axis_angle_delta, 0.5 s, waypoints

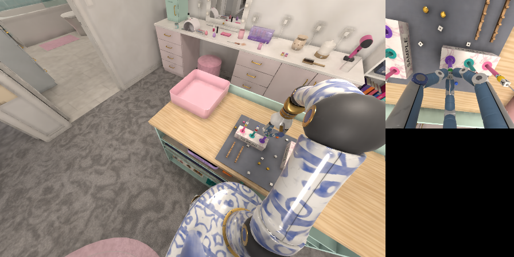R 520 51 144, 0 -1 -100, 37 93 -1, 10, tips 0 -12 147, 12 8 147, -12 7 146. Base. Camera -1 190 716, 47 31 -83, 55 -83 0

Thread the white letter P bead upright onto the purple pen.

position: 0.0 0.0 -0.1; gripper: 1.9; thumb: 0.0 -0.6 0.0; index: 0.4 0.2 0.0; middle: -0.5 0.3 0.0
base: 0.0 0.0 0.0
